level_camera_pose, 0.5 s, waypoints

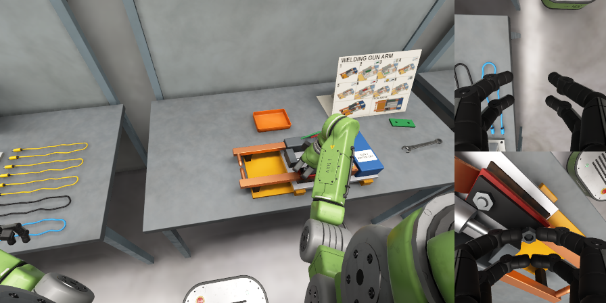R 281 700 423, -13 99 10, -61 0 -79, 13, tips 18 -15 130, 18 13 131, -18 7 128, -18 -8 128. L -568 621 114, 0 100 0, 15 0 -99, 45, tips 18 31 147, 18 -30 147, -18 -30 147, -18 30 147. Base. Head -9 54. Camera 804, 0 81 58, 100 0 0
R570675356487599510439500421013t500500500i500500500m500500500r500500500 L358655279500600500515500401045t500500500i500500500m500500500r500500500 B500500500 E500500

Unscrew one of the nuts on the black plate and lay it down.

R570675351485598491553500415000t500504499i500493497
